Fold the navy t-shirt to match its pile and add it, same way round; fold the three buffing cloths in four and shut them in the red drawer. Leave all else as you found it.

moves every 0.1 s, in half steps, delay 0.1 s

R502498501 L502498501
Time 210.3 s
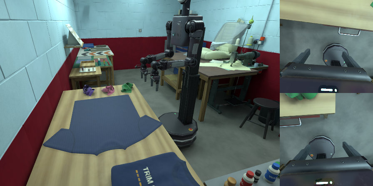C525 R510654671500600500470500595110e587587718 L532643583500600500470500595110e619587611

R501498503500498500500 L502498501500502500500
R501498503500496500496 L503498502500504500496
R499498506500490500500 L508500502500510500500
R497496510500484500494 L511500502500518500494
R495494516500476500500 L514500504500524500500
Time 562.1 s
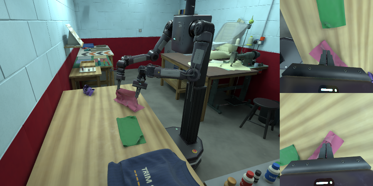C525 R450637565483595475505526596002e532575626 L491636523474595484403475505002e590584507

R470492463489504508500 L480494470497496505500
R473498467490502506500 L480496470
R474496469493502505500 L478498470499498502500
R476498473493504505500 L479498472498496503500
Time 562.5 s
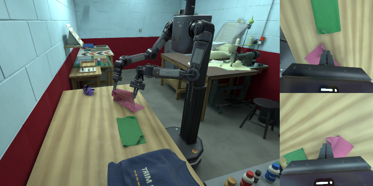C525 R443635557478592468506534594002e528571622 L486634516472594482404472503002e587583504

R480498478493502505500 L481498476
R486496483495502504500 L486498481499498502500
R494498490 L492498489
R498498495497500501500 L496498495
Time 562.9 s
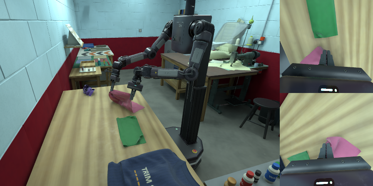C525 R438635552475590465507537592002e525568619 L482635511471594480404471501002e584581502

R501498498497500501500
R502498501 L502498501
hold
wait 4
R505498503 L504500500
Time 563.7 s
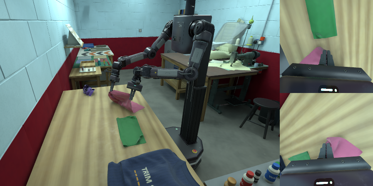C525 R438635551475590465507538592002e524568618 L481635510471594480404471501002e584581502

hold
hold
hold
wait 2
R503498504 L502500501500498500500
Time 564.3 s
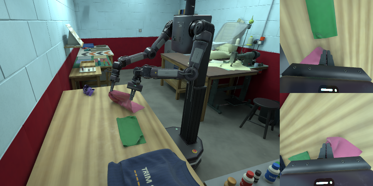C525 R438635551475590465507538592002e524568619 L482635510471594480404471501002e584581502

R504500505502498501500 L504502505e492496493
R509504509504496500500 L507506508501496503500
R512508511505496498500 L510510508502492501500
R515514515507494499500 L512516511502490501500
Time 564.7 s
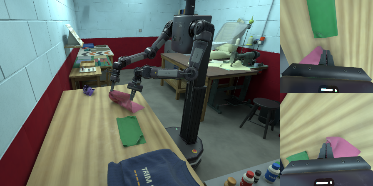C525 R439636552476591466505536593002e524568619 L482636511471594480405470499002e584581501

R515518518508492498500 L515520518503488502500
R519518520508492498500 L517520519503488502500
R521518521510490499500 L518522521503488504500
R524522523513488498500 L521524521500484504500
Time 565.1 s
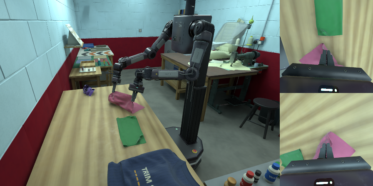C525 R442641556479593471500530595002e525569620 L485641515472594479405469490002e586581501

R525524525513488498500 L524526523500484504500
R526528528513488498500 L526526524499484506500
R528528527513486498500 L527526526499484506500
R528528527513486498500 L527526526499484506500
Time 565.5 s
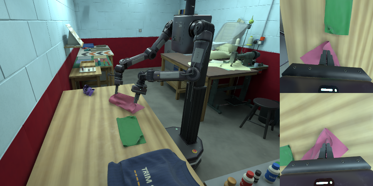C525 R447647561483596478492521597002e525570622 L490647520471593475409466479002e588581499

R527526526513486498500 L525528525499482506500
R525524525511486497500e491492504 L523528524499484506500e501502507
R525524525509486496500 L521526523499486506500e502506513
R523522524509488496500 L524526523499488506500e501506514
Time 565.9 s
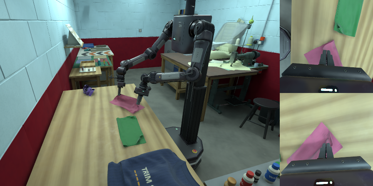C525 R452653567487598485481512598002e526570624 L495653525470591471413462468002e589581498

R522522522507488495500 L522524522499488506500e497504514
R521520521507488495500 L521524521499488506500e492504514
R519518520507488495500 L518522517497488505500e493504517
R516514516506490497500 L516518516497490505500e495506518
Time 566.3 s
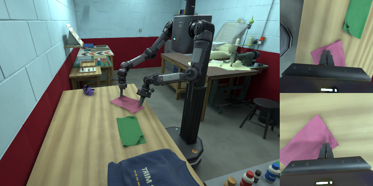C525 R457658571492599490473508596002e525570625 L499659529469589467418458461002e589582501

R514512512505492498500 L513514514500492504500e496504516
R511508509504494497500 L509510509e496502511
R506502506503496499500 L507506504499498502500e497502510
L505502503e497502505
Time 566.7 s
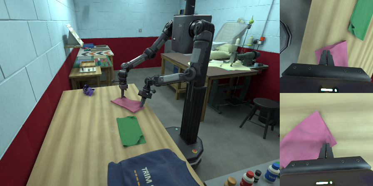C525 R459661574494600493468505595002e525570625 L501662532469588465421455457002e588583503

hold
R504498500
hold
hold
R503498502500500500531 L503498499500498500520
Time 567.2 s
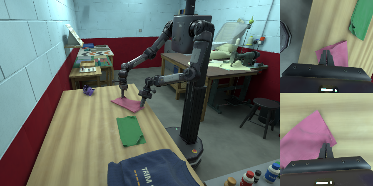C525 R459661574494600493468504594002e525570625 L502662532469588465422455457002e588583503

L505500498
L507500499
R502498501 L507498499502500501500
R501498503 L506498501
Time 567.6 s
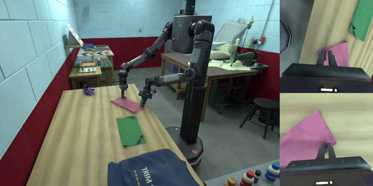C525 R459661574494600493468504594018e525570625 L502663532469588465422455457020e589583503

R500496504 L507498504
R498496508 L508496507
R494494510 L510494508
R497494510 L510494508
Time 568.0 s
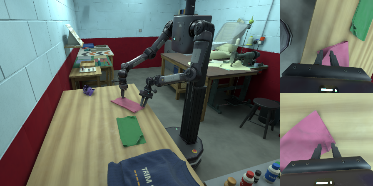C525 R458661575494600493468504594033e525570626 L504662533469588465422455456022e589583503

R498492508 L511492509501502498500
R501488507 L515488510502502497500
R500482504 L518484512500502496500
R502478505 L517480514500504496500
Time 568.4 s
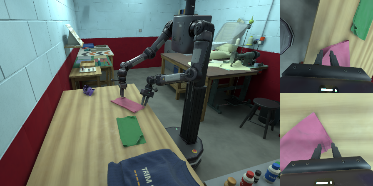C525 R457659577494600493467504594033e525570627 L506660535470589466421457457022e590583502

R500474504 L515476510502506497500
R501472507 L512474507501512494500
R501468507497500501500 L510470503500520488500
R500464504496500503500 L509464505501522487500
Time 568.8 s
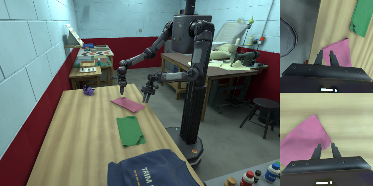C525 R456654578494600493468505594033e525570629 L509655537472591469416461463022e592583500

R500462504495500504500 L510458503501522487500
R500458504 L509452500499524486500
R501458507498500503500 L506452497500522488500
R501472503 L504470497499514493500
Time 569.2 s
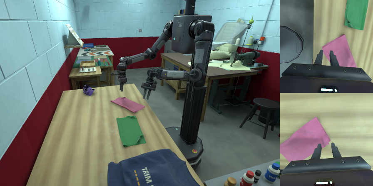C525 R456645579491599490467507594033e527572632 L510645537476593474407470479022e596583500

hold
R503498499
hold
hold
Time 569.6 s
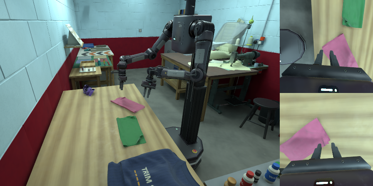C525 R456643579490599490467506594033e527572632 L510643537477594474405472483022e597583500

hold
R503492504499502502500 L498494499502502501500
R501486510498502503500 L492486498501506503503
R501476519499506506500 L482474495501514507500
R500466525497508510500 L470462492501520510505
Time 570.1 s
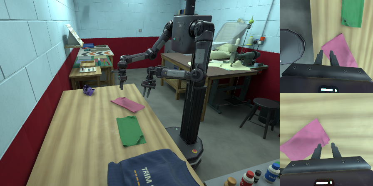C525 R456642580489599489468507594033e528573634 L509642537476594475405472484022e598583500

R499456531498510512500 L462452490500524512500
R499450538497512514500 L456442489501528514500
R498446540496514516500 L452438487500532516500
R497446542497514517500 L452438487500532516505
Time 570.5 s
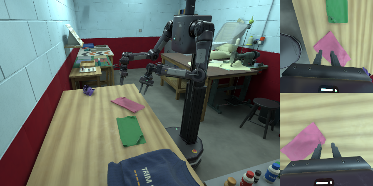C525 R455633587479597488475506597033e534577640 L501632535464591481407463501027e599583499

R498446540497514517500 L451440489503532515500e506510531
R497446542496514516500 L451440489503532515503e502514542
R498446540497514514500e516504525 L453440490500530516500e496514553
R497444542497514514503 L453438490500530516500e486514563
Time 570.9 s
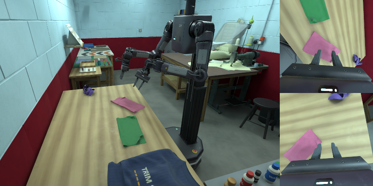C525 R454621596466593488485507599033e540579646 L490619532450586493415453523035e601585505

R497444542496514516500 L454438488503530515500e473510570
R498448540497514517500 L456440489503530515504e461506574
R499452534498512515500 L462446490501526514500
R499460527499510511500 L470456492500522512500
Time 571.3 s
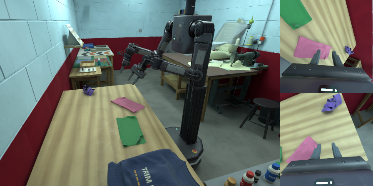C525 R453609605454588491494508600036e545580651 L479605530440580507429443541039e597588520

R499472518499506506500 L481470494501516507500
R501482510498504503500 L489482496500510504500
R503490504
L503496499
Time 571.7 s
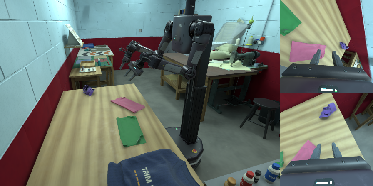C525 R452603610448585492500509600036e547581652 L474599529437576515438439549039e589587529

hold
hold
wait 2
L502498497
R502498497 L500498496
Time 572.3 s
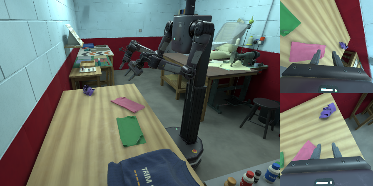C525 R453603610448585492500509600036e547581652 L474598529437576515438439549039e589587529

hold
hold
hold
B502498501
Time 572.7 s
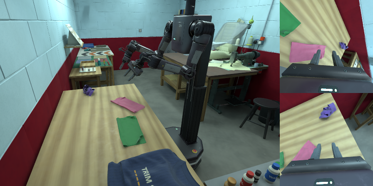C525 R452603610448585492500509600036e546581652 L473598528437576515438439549039e589586529

B508494504
B517487508
B526481511
R494504503500500500500 B534475514
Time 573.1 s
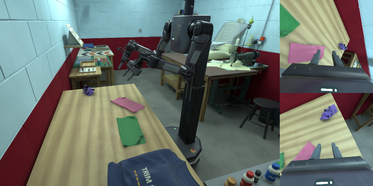C525 R447602609448585491498509600036e541581653 L470598528436576514438438548039e585586531

B540471517
L501498503 B545467520
B547466521
R504498500 B547466521
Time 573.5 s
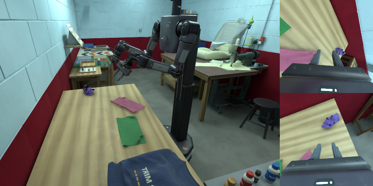C525 R424603608449585488492509599036e518581657 L450598528436576511435439545039e568586536

B546467520
B544468519
B540471518
B534475515
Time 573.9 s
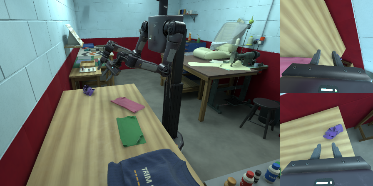C525 R399603605449585485486509599036e490581660 L431598527435576507432439541039e547586543

B526481512
B517487508
B508494504
hold
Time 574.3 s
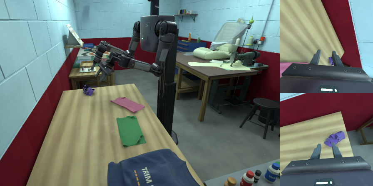C525 R386604603450585484483509598036e473581660 L420598526435576505431439538039e535586546

hold
hold
hold
hold
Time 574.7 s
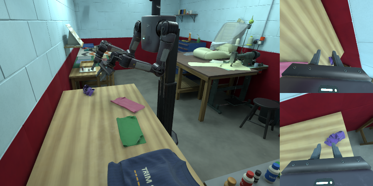C525 R387603602450585483483509598036e473581660 L422598525435576505431438538039e535586546

hold
hold
hold
hold
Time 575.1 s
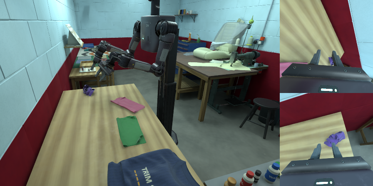C525 R386603603450585484483509598036e472581660 L421598526435576505431439539039e534586546

hold
hold
hold
hold
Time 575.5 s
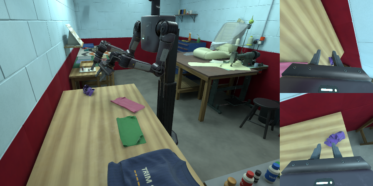C525 R387603603450585484483509598036e472581660 L421598526435576505431439538039e534586546

R503498500 L503500500
hold
R504500501
R503502500e496504499 L503502500
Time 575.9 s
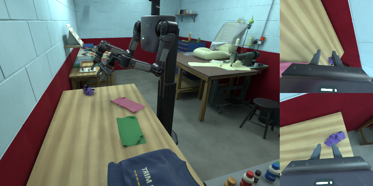C525 R386603603450585483483509598036e472581660 L421598526435576505431439538039e534586546

hold
R503500500 L503502500
R503500500
R504502501e496504499 L504504498
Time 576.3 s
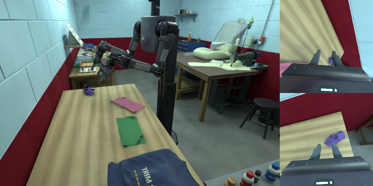C525 R386604603450585483483509598036e472581660 L421599526435576505431439538039e534587546

R504502501e495506496 L503504500
R503502500e495506496 L503502500
R501502498e496504499 L503502500
R503504500e497504500 L503504500
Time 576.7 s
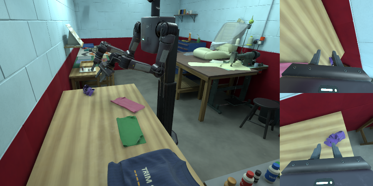C525 R387605603450585484483509598036e472582660 L421600526435576505431439538039e534588546

R503502500e497504500 L503504500
R503504500e497504500 L503504500
R503504500e496504499 L503506500
R504504498e496506499 L503506500
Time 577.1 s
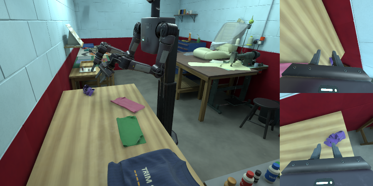C525 R386606603450585483483509598036e472584660 L421601526435576505431439538039e534589546

R503504500e496506499 L503506500
R503506500e497506500 L503506500
R503506500e497506500 L504506498
R503506500e496506499 L504506498
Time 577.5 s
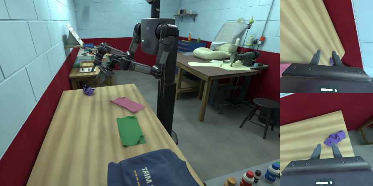C525 R386608603450585484483509598036e472585660 L421603526435576505431439538039e534591546

R503506500e496506499 L503506500
R503504500e496506499 L503506500
R503506500e497506500 L503508500
R503506500e497508500 L503508500
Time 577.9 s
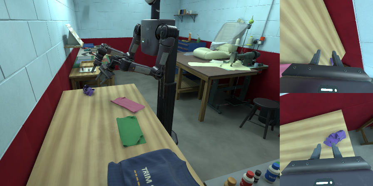C525 R386610603450585484483509598036e472587660 L421605525435576505431439538039e534593546

R503506500e496508499 L503508500
R503506500e496508499 L503508500
R503508500e497508500 L503508500
R504508498e497508500 L503508500
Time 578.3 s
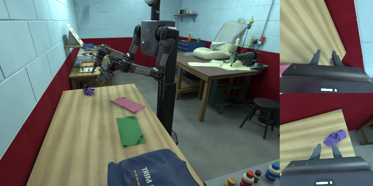C525 R386612603450585484483509598036e472589660 L421607526435576505431439538039e534595546

R504508498e496508499 L503508500
R503508500e496508499 L503508500
R502508501e496508499 L503508500
R503506500e496508499 L503508500
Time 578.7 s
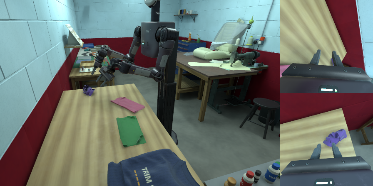C525 R386614603450585484483509598036e472591660 L421609526435576505431439538039e534597546

R503508500e496510499 L503508500
R503508500e497510500 L503510500
R503508500e497508500 L503510500
R503508500e497508500 L503510500
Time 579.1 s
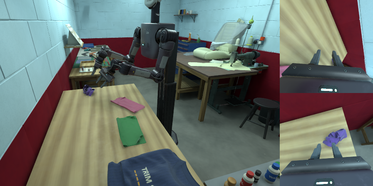C525 R386616603450585484483509598036e472594660 L421611526435576505431439538039e534600546

R504510501e496510502 L503510500
R504508501e496510499 L503508500
R503508500e496510499 L503508500
R501508498e496508499 L501508498
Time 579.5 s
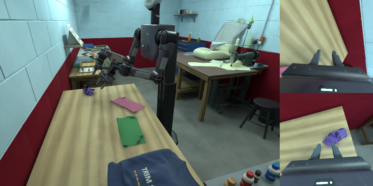C525 R387619603450585484483509598036e472596660 L421614526435576505431439539039e534602546

R503508500e496508499 L501510498
R503508500e497510500 L504510498
R503508500e497510500 L506510499
R503508500e496510499 L503510500
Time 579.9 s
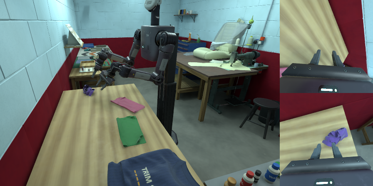C525 R386621603450585484483509598036e472598660 L421616525435576505431439538039e534604546

R503508500e496510499 L502510501
R503508500e497508500 L503508500
R503508500e497508500 L503508500
R503508500e497510500 L503510500
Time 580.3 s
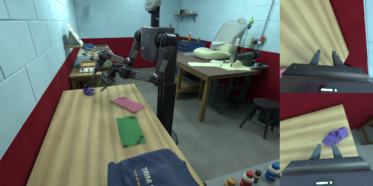C525 R386623603450585484483509598036e472601660 L421618526435576505431439538039e534607546

R503508500e496510499 L503510500
R503508500e496508499 L503508500
R503508500e497508500 L503508500
R503508500e497508500 L501508498
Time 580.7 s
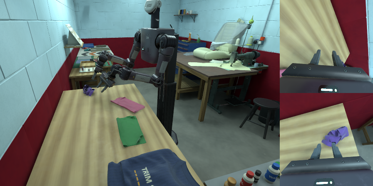C525 R386626603450585484483509598036e472603660 L421621526435576505431439538039e534609546

R503508500e497508500 L503508500
R503508500e494508501 L503508500
R503506500e494508501 L503508500
R503506500e497508500 L503508500
